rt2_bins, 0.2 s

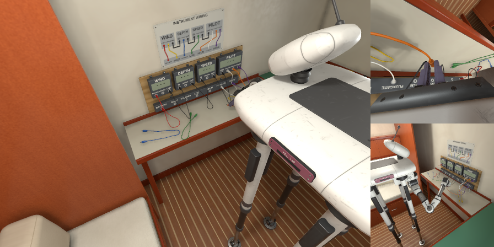R 663 -113 879, 47 40 -79, -65 76 0, 11. Base. Camera -185 524 1705, 69 -24 -68, -42 -90 -11

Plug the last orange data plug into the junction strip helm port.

0 133 137 128 128 128 76 254 128 128 128
